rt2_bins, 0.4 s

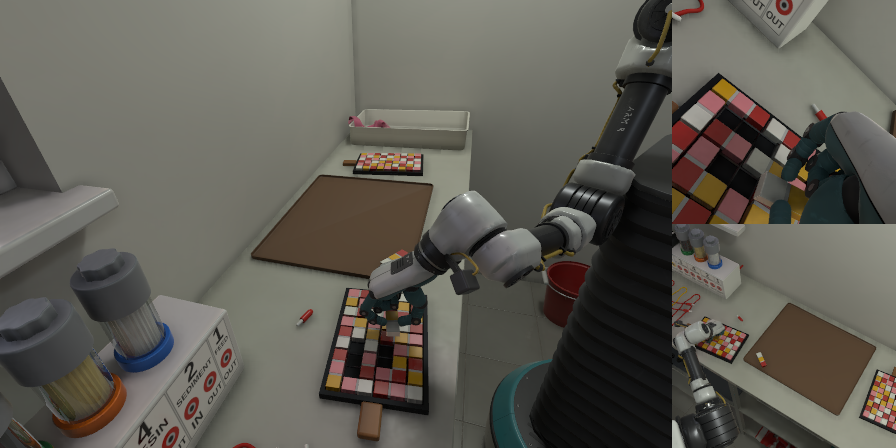R 558 -288 53, 3 2 -100, 69 -72 0, 8, tips 17 30 107, 19 62 108, 7 45 62, -10 43 56, -22 42 51. Base. Camera 867 4 526, -49 -69 -53, -79 61 -7

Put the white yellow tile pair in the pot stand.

0 128 128 128 128 128 128 255 128 128 128 128 128 128 128 128 128 128 128 128 128 128 128 169 169 117
